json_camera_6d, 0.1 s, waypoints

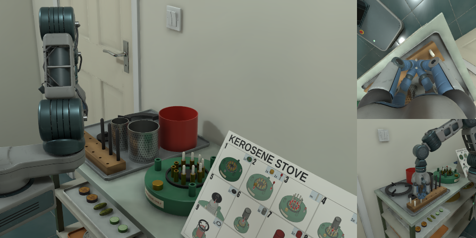R -381 21 1624, -2 92 40, 70 -28 66, 2, tips 0 -11 157, 11 0 157, 0 10 158, -11 0 157. Camera 752, 2 -92 -40
{"arm": {"position": [-0.381, 0.021, 1.624], "rotation": [-0.716, -0.287, 0.636, 0.698, -0.275, 0.661], "gripper": 0.002, "thumb": [0.000, -0.011, 0.157], "index": [0.011, 0.000, 0.157], "middle": [0.000, 0.010, 0.158], "ring": [-0.011, 0.000, 0.157]}}

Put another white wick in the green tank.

{"arm": {"position": [-0.371, -0.035, 1.595], "rotation": [-0.716, -0.288, 0.636, 0.698, -0.276, 0.661], "gripper": 0.000, "thumb": [0.000, -0.001, 0.151], "index": [-0.003, 0.000, 0.149], "middle": [0.000, -0.007, 0.148], "ring": [0.005, 0.000, 0.148]}}
